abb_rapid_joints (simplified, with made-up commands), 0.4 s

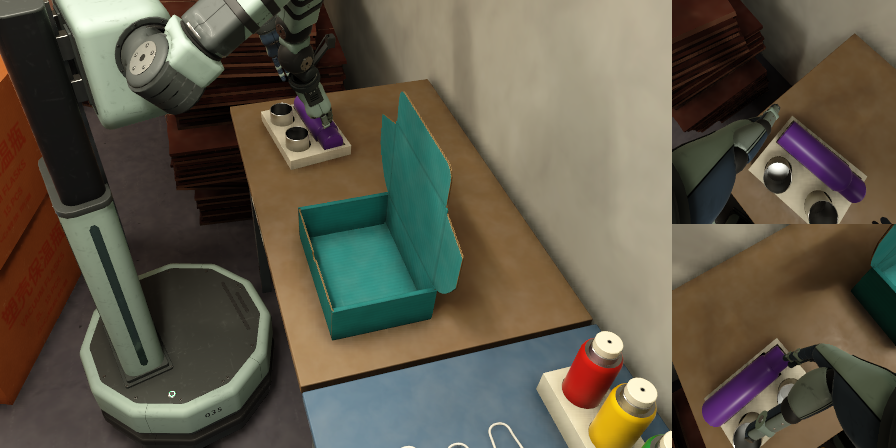R joints 130 9 32 129 22 15 106, 429 -48 884, 29 75 -60, 17 -66 -74, 81, tips 13 -11 103, 20 89 104, 5 90 106, -8 34 56. L joints 132 17 21 124 11 6 78, 447 94 884, 11 -78 -61, -32 -61 73, 25, tips 49 -86 63, 22 -119 84, 4 -127 87, -14 -121 83. Torso joints 715. Base. Camera -126 -1094 1673, 36 61 -71, 87 -50 1
T_ROB_R: MoveAbsJ [129.9,8.9,32.0,128.6,22.1,15.0,106.0], v10, fine, tool0;
T_ROB_R: g_MoveTo 80.6;
T_ROB_R: Set_thumb [12.5,-10.6,103.2];
T_ROB_R: Set_index [20.1,89.2,104.3];
T_ROB_R: Set_middle [5.3,89.8,105.5];
T_ROB_R: Set_ring [-8.5,33.7,55.5];
T_ROB_L: MoveAbsJ [131.7,17.3,20.9,124.2,11.2,5.9,78.4], v10, fine, tool0;
T_ROB_L: g_MoveTo 24.7;
T_ROB_L: Set_thumb [49.2,-85.8,62.9];
T_ROB_L: Set_index [22.2,-119.0,83.6];
T_ROB_L: Set_middle [3.7,-127.1,86.9];
T_ROB_L: Set_ring [-14.4,-120.8,82.6];
Set_torso [715.0];
Set_base [0.0,0.0,0.0];

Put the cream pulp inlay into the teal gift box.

T_ROB_R: MoveAbsJ [129.9,8.8,32.0,128.6,22.1,15.0,106.0], v10, fine, tool0;
T_ROB_R: g_MoveTo 59.9;
T_ROB_R: Set_thumb [62.9,46.9,87.4];
T_ROB_R: Set_index [21.5,114.6,88.1];
T_ROB_R: Set_middle [4.4,112.0,98.0];
T_ROB_R: Set_ring [-10.9,58.0,92.6];
T_ROB_L: g_MoveTo 25.1;
T_ROB_L: Set_thumb [46.7,-86.9,63.2];
T_ROB_L: Set_index [22.4,-121.5,79.8];
T_ROB_L: Set_middle [3.3,-128.3,85.1];
T_ROB_L: Set_ring [-14.5,-120.7,82.6];
